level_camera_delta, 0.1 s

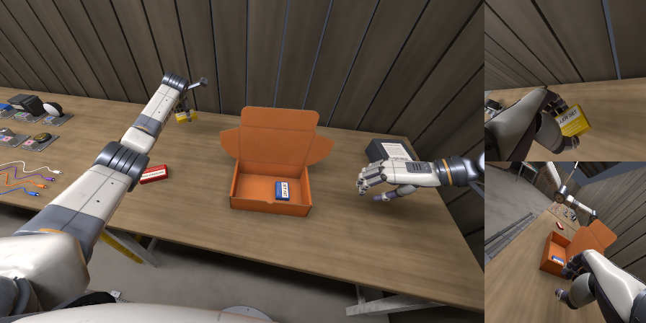R 339 429 273, -24 97 9, -90 -26 36, 26, tips 15 26 124, 21 68 125, 4 68 125, -13 68 122, -28 70 109. L -246 479 718, 3 99 10, 45 7 -89, 50, tips 16 -10 125, 21 -75 125, 4 -75 125, -13 -75 122, -28 -70 109. Base. Camera 591, 0 74 67, 100 0 0

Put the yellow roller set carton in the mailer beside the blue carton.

R500500500500500500501t500500500i500500500m500501500r500501500l500500500 L500497500500500500485t500487499i500507499m500505499r501501500l500500500 B500500500
